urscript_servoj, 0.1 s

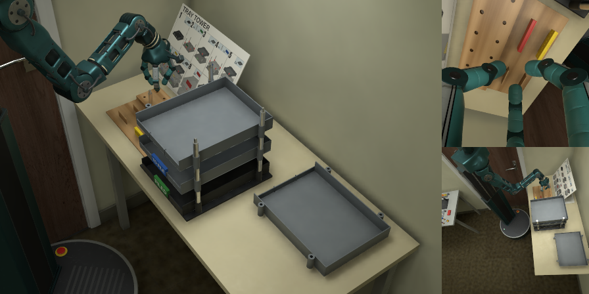R joints -60 19 93 -16 -78 -158, 335 370 207, -2 -6 -100, -82 -58 5, 28, tips 0 -22 152, 19 11 153, -19 11 153. Torso joints 834. Base. Camera 695 -1142 1363, -7 73 -68, 100 10 0
servoj([-1.0391, 0.3231, 1.6311, -0.2854, -1.3660, -2.7606])
rq_move(207)
set_thumb([0.000, -0.022, 0.152])
set_index([0.019, 0.011, 0.153])
set_middle([-0.019, 0.011, 0.153])
set_torso([0.834])
set_base([0.000, 0.000, 0.0000])

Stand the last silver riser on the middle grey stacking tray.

servoj([-1.1028, 0.3591, 1.4529, -0.2503, -1.1991, -2.7787])
rq_move(206)
set_thumb([0.000, -0.023, 0.153])
set_middle([-0.020, 0.011, 0.153])
set_base([0.000, 0.000, 0.0001])
